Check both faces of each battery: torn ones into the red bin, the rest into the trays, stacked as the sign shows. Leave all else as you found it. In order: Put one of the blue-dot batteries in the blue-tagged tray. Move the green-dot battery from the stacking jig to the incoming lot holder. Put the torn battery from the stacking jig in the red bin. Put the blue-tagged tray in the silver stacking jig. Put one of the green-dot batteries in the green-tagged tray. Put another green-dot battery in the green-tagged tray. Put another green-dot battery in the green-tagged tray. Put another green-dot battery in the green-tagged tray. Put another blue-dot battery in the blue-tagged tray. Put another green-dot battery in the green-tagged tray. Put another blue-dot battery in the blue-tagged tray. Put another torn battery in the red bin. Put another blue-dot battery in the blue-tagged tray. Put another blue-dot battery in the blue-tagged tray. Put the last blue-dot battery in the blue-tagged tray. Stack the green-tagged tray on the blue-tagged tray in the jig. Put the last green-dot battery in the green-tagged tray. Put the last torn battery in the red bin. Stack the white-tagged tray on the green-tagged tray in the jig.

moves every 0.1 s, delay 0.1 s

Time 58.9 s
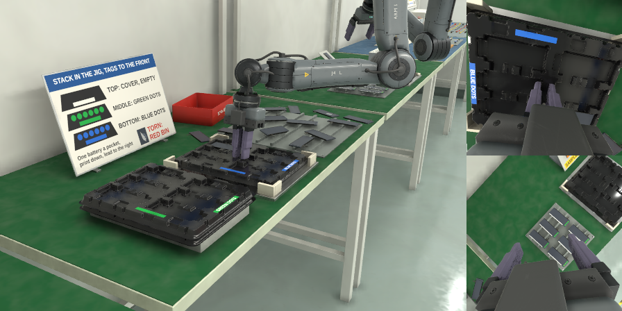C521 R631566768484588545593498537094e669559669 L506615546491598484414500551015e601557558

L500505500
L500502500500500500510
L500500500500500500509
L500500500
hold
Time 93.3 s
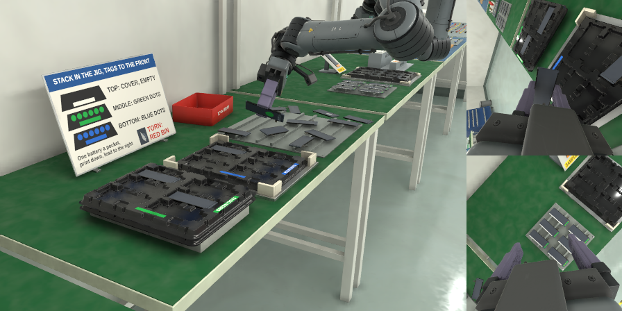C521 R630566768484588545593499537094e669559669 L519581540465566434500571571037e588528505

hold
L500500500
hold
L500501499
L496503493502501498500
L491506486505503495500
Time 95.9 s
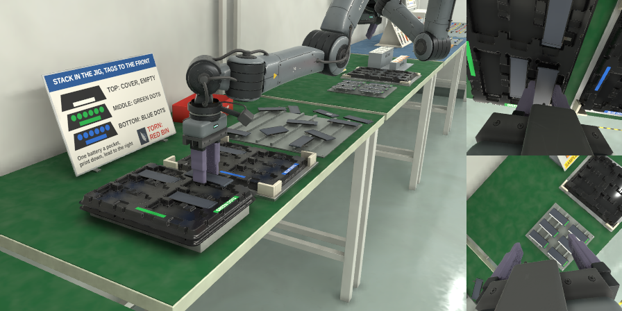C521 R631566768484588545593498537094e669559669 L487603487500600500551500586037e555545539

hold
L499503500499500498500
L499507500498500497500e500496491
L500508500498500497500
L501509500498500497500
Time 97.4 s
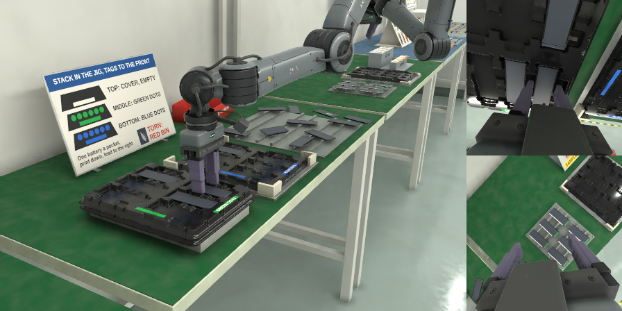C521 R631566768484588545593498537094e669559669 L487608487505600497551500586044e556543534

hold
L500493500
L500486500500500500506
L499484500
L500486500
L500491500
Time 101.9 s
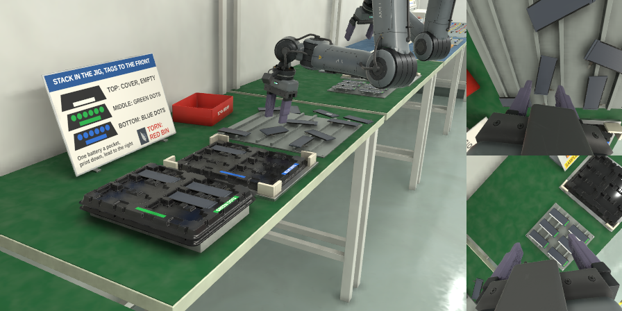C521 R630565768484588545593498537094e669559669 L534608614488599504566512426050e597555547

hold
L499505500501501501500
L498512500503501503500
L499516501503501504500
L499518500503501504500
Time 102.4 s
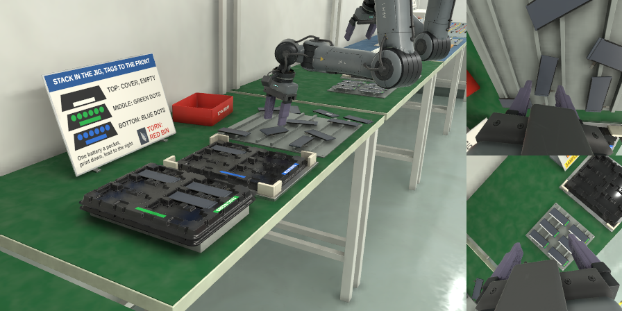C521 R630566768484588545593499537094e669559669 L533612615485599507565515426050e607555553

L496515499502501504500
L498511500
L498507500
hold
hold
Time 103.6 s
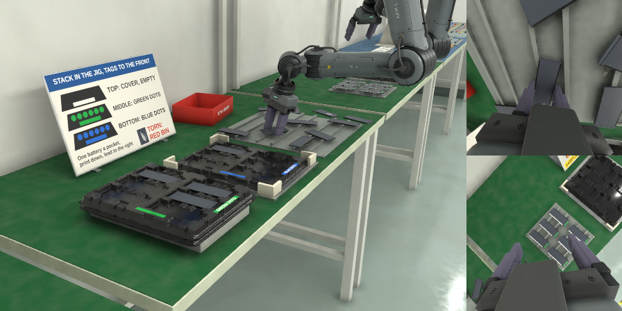C521 R631566768484588545593498537094e669559669 L532618615481598510563520425037e614554559

hold
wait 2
L500491499
L500482495499499500500
L497477481495498499500
L492476467491497499500
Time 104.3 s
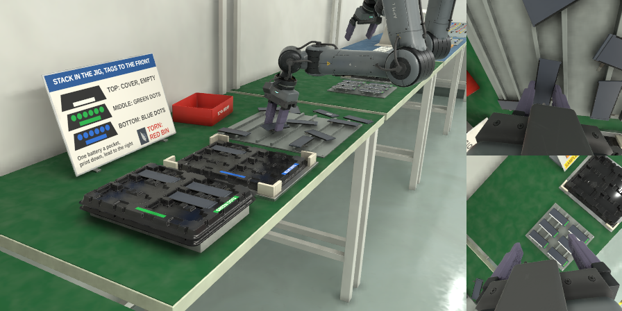C521 R631565769484588545593498537094e669559669 L532612611481598506564517425037e606554549

L487481455488496499500
L486487448486496499500e452484454
L486490446485496499500e459481460
L486491445485495499500e467479466
L485491445485495499500e473478471
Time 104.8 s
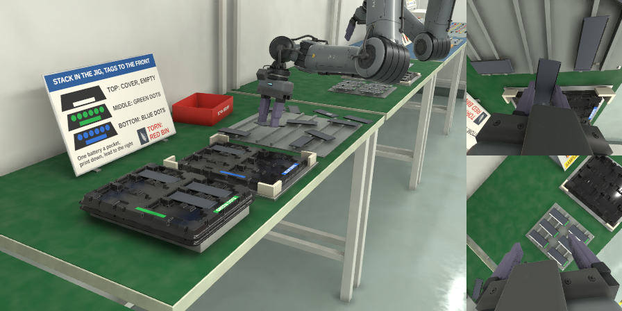C521 R631566768484588545593499537094e669559669 L524604583483596479570497429037e582545524

L485492445485495500500e476477473
L485492445484495500500
L485491446484496500500
L485490446485496501500
L486491446485496501500
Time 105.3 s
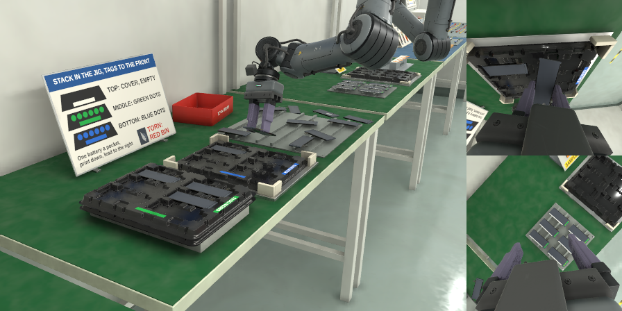C521 R630566768484588545593499537094e669559669 L517600556485587454576480438037e573535513

L486491447485496501500
L486490450486496501500e485478487
L489492460488497501500e487482490
L492495472491498501500e492488493
L496497485
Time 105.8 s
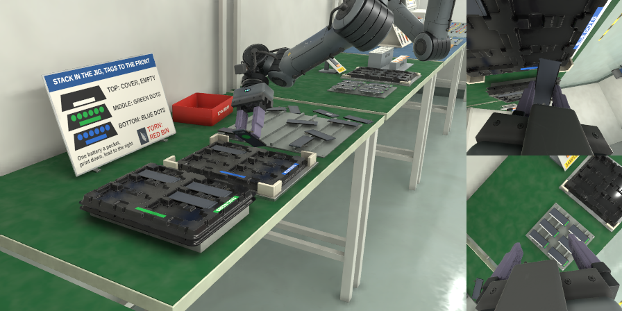C521 R630566768484588544593499537094e669559669 L510595530487572432580467450037e567524506

L498499494
L500500498499500501500
hold
L500500501500500500500
L500500501
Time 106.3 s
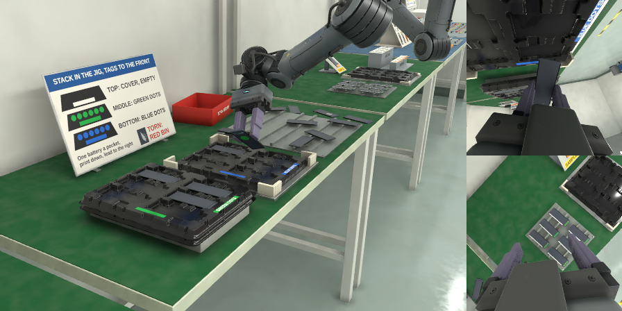C521 R631566768484588545593499537094e669559669 L509595527487570430581467451037e566522504

B501500500
B509502500
B523504500
B538506500
B548508500
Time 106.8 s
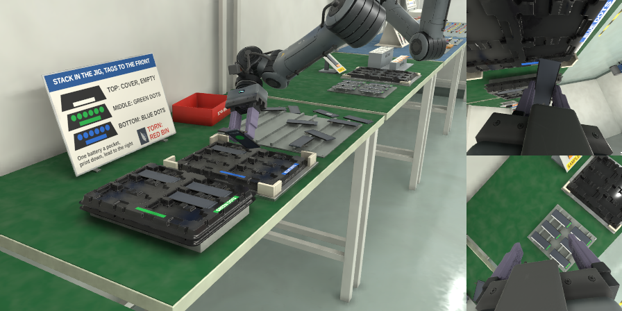C521 R623566773484588545593498537094e661559674 L501595531487570430581467451037e558522509

B552509500
B548509500
B539507500
B525504500
hold
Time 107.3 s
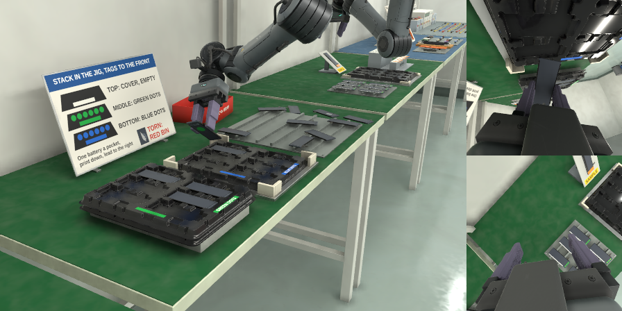C521 R602565785484588545593499537094e643559685 L480594544487570430581467451037e539522520

hold
hold
hold
hold
hold
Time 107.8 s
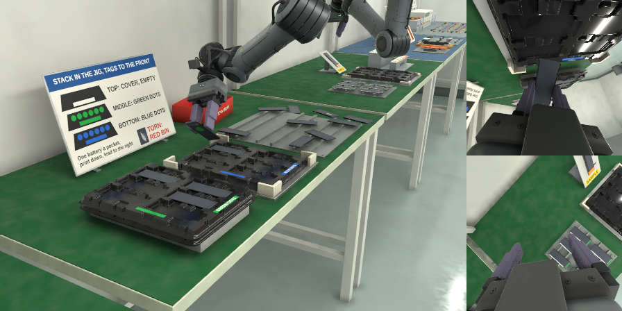C521 R602565785484588545593499537094e641559686 L481595544487571430581467451037e538522521

hold
hold
L499500500
L498501498502497502500
L495502495505494505500
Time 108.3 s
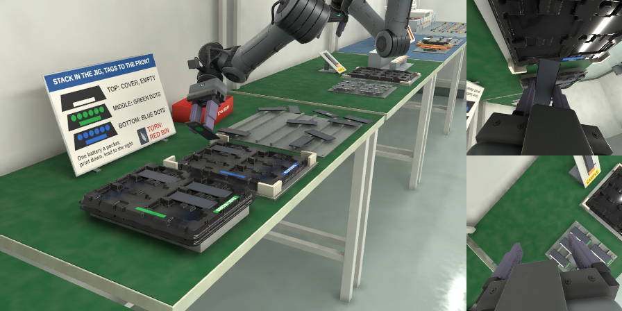C521 R602565785484588545593498537094e641559686 L480595544487571431582468453037e538523522

L493503493507491508500
L491503492509488509500
L490503492509487509500
L490504491509487509500
L489504491509487509500
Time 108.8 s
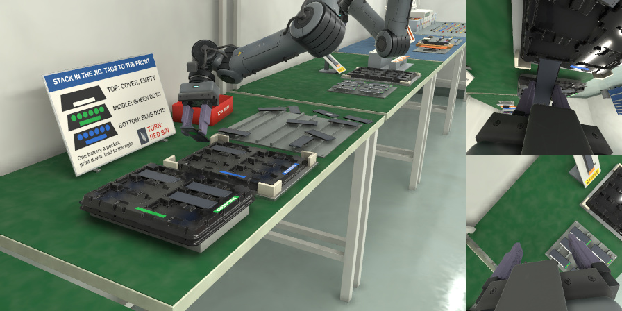C521 R602565785484588545593499537094e641559686 L475597539490580441594489469037e550533527

L489503491509486509500
L489503491509486509500
L490503491509486508500
L490503492509485507500
L489503491508485506500
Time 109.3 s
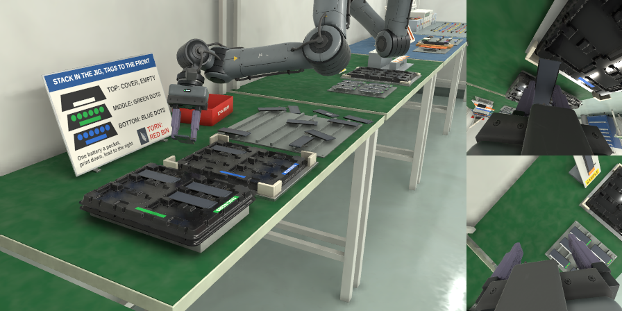C521 R602565785484588545593498537094e641559686 L469599534491588454600508496037e556546542

L489503491508485506500
L490503491508485506500
L491503492508485505500
L490502490509484505500
L489502487509484504500
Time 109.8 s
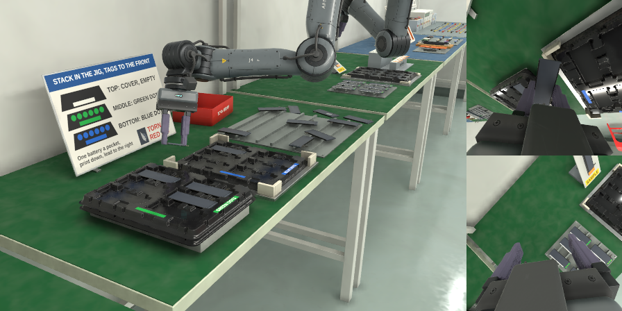C521 R602565785484588545593498537094e641559686 L464600530494594466596515524037e552552554

L490503486508484503500
L491502482508484503500
L491501478508483503500
L491501474508483502500e467492506
L491502470507484502500
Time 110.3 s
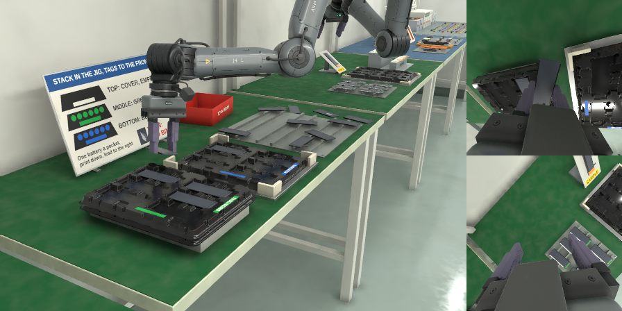C521 R602565785484588545593498537094e641559686 L458602518497598482580513559037e535551564

L491501466507484501500
L493501462507483500500
L493500458507483500500
L493500457507484500500
L495499465505488500500
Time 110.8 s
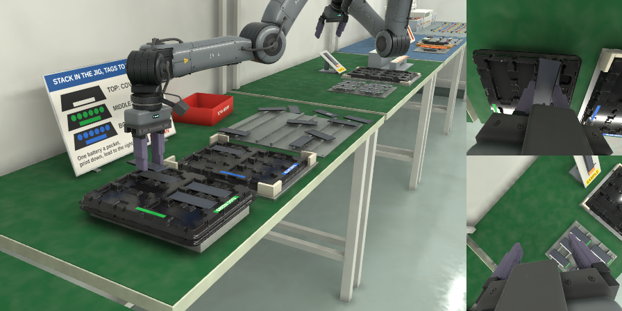C521 R602566785484588545593499537094e641559686 L454603499500600495559504580037e519542560

L497499476503493500500
L499501488501496500500
L500500495
hold
L500500499500500500500
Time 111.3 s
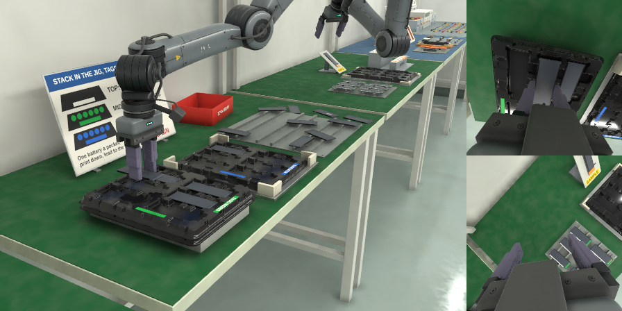C521 R602565785484588545593499537094e641559686 L453603490500600500551500586037e510532552

hold
hold
hold
L500504500
L500509500500501500500
L500510500
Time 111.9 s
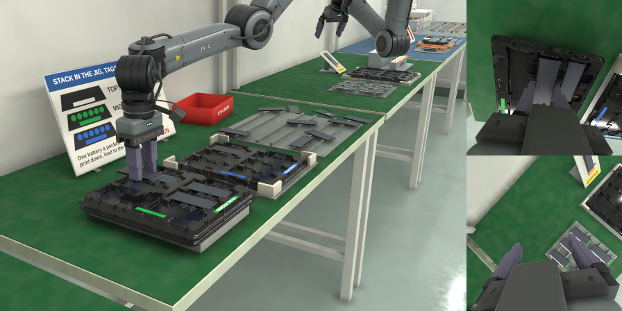C521 R602566785484588545593498537094e641559686 L453604490500600500551500586037e510531552

L500508500
L500507500
L500506500
hold
L501501500500500500510
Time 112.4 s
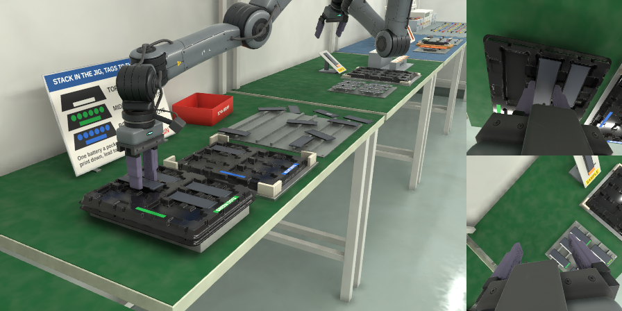C521 R602566785484588545593498537094e641559686 L453608490500600500551500586037e509531552

L501501500500500500507
hold
hold
hold
hold
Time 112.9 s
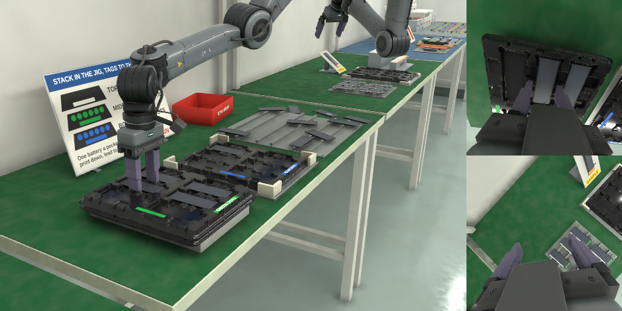C521 R602566785484588545593498537094e641559686 L453609490500600500551500586044e509531552

hold
hold
L500492501500501500500
L502484505500502500506e504507505
L509484519500507500500
L515488535500513500500
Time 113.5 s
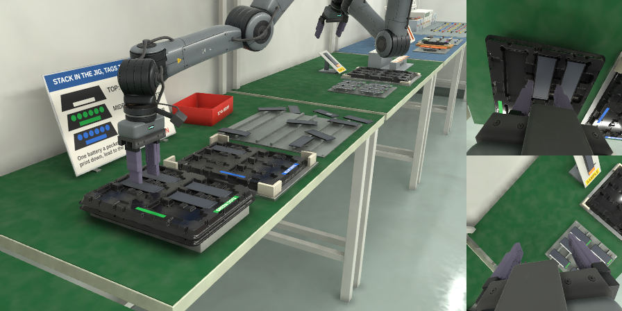C521 R602566785484588544593499537094e641559686 L455603493500600499556501583046e513536555

L520494545500516500500
L521497548501518499500
L520498548501519499500
L520498548501518500500
L521499549501518500500
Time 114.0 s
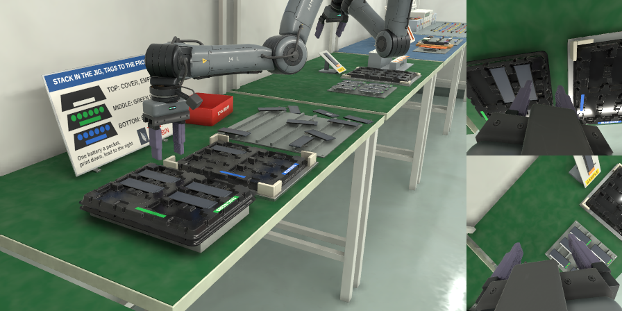C521 R602566785484588545593498537094e641559686 L465600516500600499578501563050e533550561

L522499548500518500500e540511505
L521498547500518499500
L520498548501518499500
L520498548501518500500
L521498548501518500500
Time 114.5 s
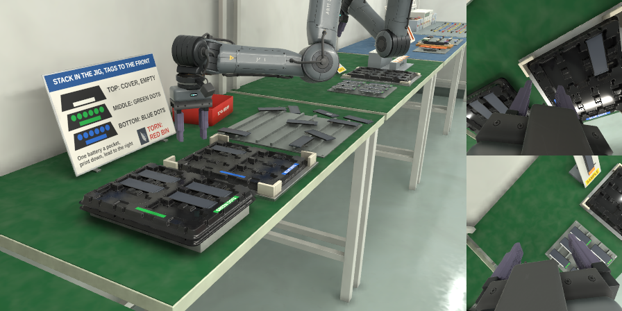C521 R602566785484588545593498537094e641559686 L477599546500600500596501529050e559556565

L521498547500518500500e529499500
L520497547500518500500e526498497
L520497547501518499500e523498497
L520498547501518499500e520497496
L520498547500518500500e517496494
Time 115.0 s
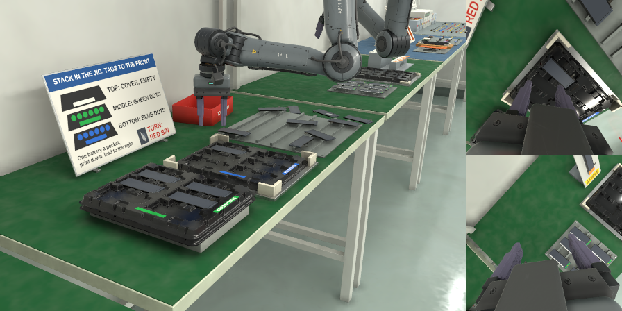C521 R602566785484588545593498537094e641559686 L488598569500600500600500498050e571555564

L520498547500518500500e513495493
L520497547501518500500e508495492
L519497547501518500500
L520498547500518500500
L520498547500518500500
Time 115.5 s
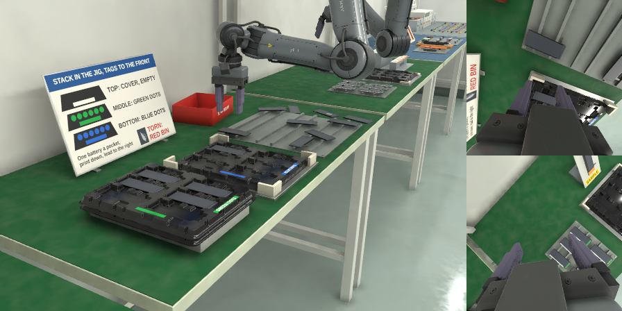C521 R602566785484588545593498537094e641559686 L501596598500600499592500460050e576552558

L520498547501518500500
L519497548501518500500
L519497548500518500500e477503500
L519497547500518500500e474505505
L519498547501517499500e477506512
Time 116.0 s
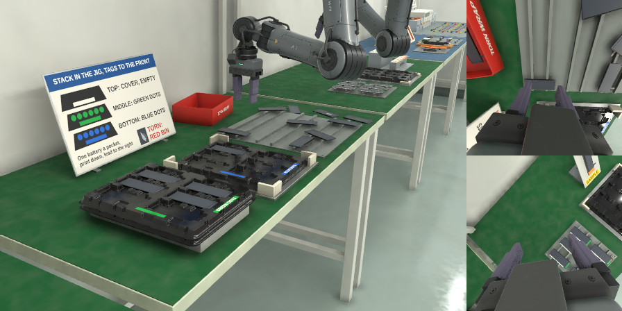C521 R602566785484588545593498537094e641559686 L513595625499600499573500431050e566553556

L519498548501517499500e479507519
L519499548500518500500
L519501548500518500500
L519503548501518500500
L519505548501518500500
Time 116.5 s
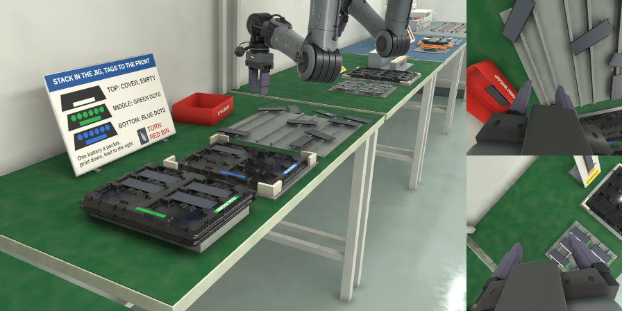C521 R602566785484588545593498537094e641559686 L524595651500600500545500411050e556557569

L519509547500517499500
L518513546500517499500
L518518542501516500500
L516521537501514500500
L511519526501510500500
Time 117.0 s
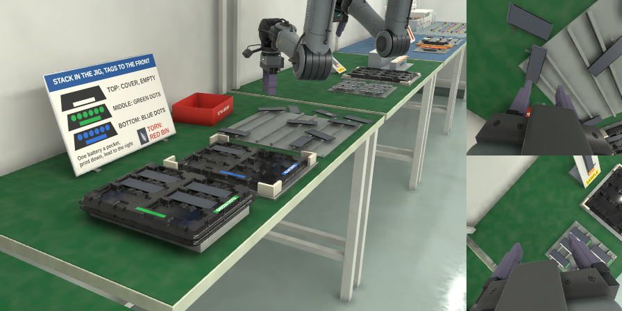C521 R602566785484588545593498537094e641559686 L535603675500600499515499401050e556559589

L507514516501506500500
L503508508500503500500
L501503503500501500500
hold
hold
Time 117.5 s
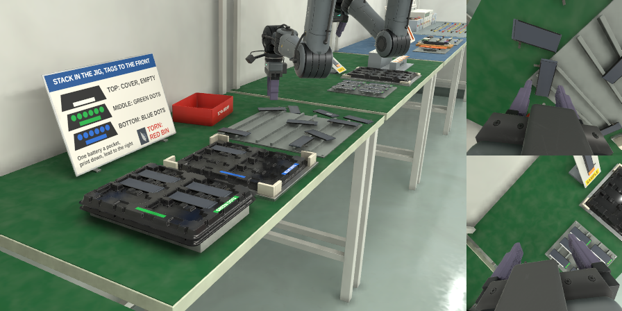C521 R602565785484588545593498537094e641559686 L537607680500600500509500400050e557559593

hold
hold
L500508499
L500515498
L500518498
L500518499
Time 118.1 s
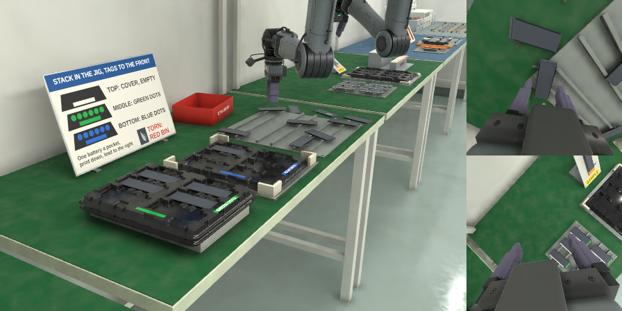C521 R602566785484588545593498537094e641559686 L537612679500600500509500400050e558559592

L500515499
L500510500
L500506500
hold
hold
